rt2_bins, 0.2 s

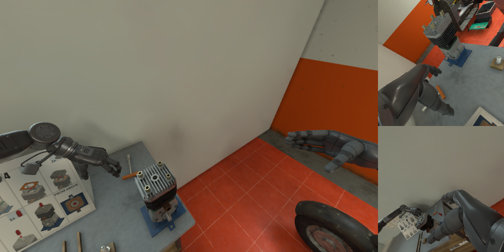R 279 -352 371, 1 98 -18, 100 -2 -6, 96, tips 15 -12 123, 21 106 124, 4 106 125, -13 107 122, -28 104 102. L 442 265 162, -1 0 -100, -1 100 0, 96, tips 15 10 124, 24 -104 125, 6 -104 125, -10 -41 66, -22 -39 59. Base. Camera 76 -14 639, 79 -12 -61, -15 -99 0

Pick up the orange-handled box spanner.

0 128 128 128 128 128 128 0 128 128 128 128 128 128 128 128 128 128 128 128 128 128 128 155 115 105 128 129 156 0 128 128 128 128 128 128 128 128 128 128 128 128 128 128 128 128 128 128
